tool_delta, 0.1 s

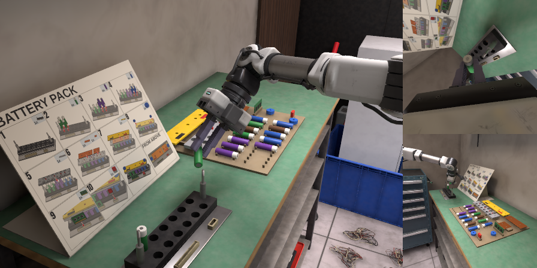R -1 410 738, -54 72 -43, 73 66 19, 17. Base. Camera 557, 0 45 89, 100 0 0

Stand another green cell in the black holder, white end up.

R477482524506505464492 B500500500
